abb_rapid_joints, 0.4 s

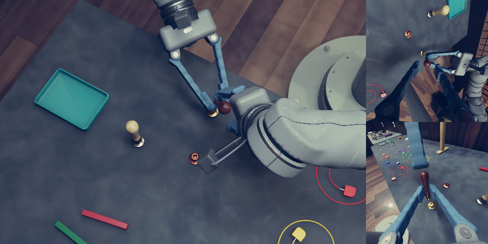R joints 45 17 -47 62 118 -70 -53, 628 39 73, 8 88 -47, 100 -9 0, 12. L joints 59 25 -50 68 118 -103 58, 631 90 133, -5 -57 -82, -7 -81 58, 42. Camera 840 388 945, -14 -36 -92, -86 50 -6
T_ROB_R: MoveAbsJ [45.3,16.7,-47.3,62.4,118.2,-70.0,-53.4], vmax, fine, tool0;
T_ROB_R: g_MoveTo 12.3;
T_ROB_L: MoveAbsJ [58.7,24.6,-49.6,67.5,117.5,-102.7,57.9], vmax, fine, tool0;
T_ROB_L: g_MoveTo 42.0;

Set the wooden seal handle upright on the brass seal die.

T_ROB_R: MoveAbsJ [45.3,16.7,-47.3,62.3,118.3,-70.0,-53.6], vmax, fine, tool0;
T_ROB_R: g_MoveTo 0.0;
T_ROB_L: MoveAbsJ [57.9,23.5,-49.7,66.7,115.9,-101.3,56.8], vmax, fine, tool0;
